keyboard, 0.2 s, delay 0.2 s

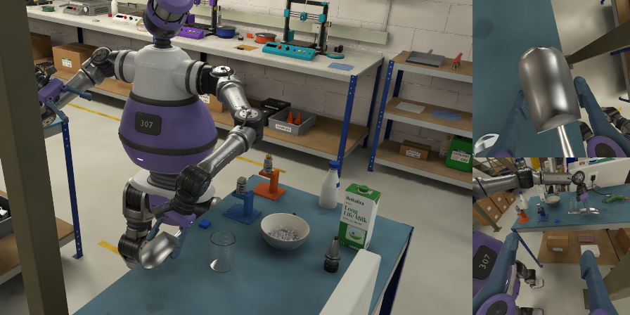R -494 545 1441, 86 41 -30, -47 42 -78, 100. L -161 796 1062, -39 91 -14, -82 -27 50, 73. Camera 1762, 2 44 90, 100 -5 0

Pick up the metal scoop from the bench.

L> f12 w1 x9
